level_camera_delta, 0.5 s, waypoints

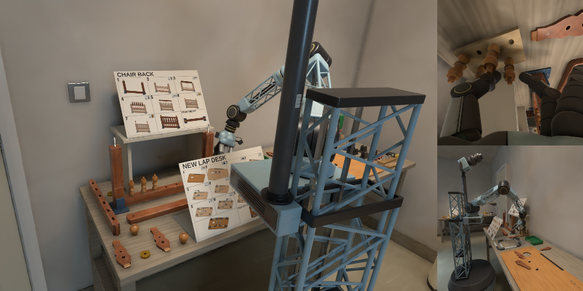R 30 643 1461, -32 94 -14, 29 -4 -96, 37, tips 0 -31 176, 30 123 159, 0 29 178, -30 124 157. Base. Camera 1469, 2 35 93, 100 -6 0

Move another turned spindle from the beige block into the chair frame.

R500500500500500500479t500509499i500501499m500488498r500498501
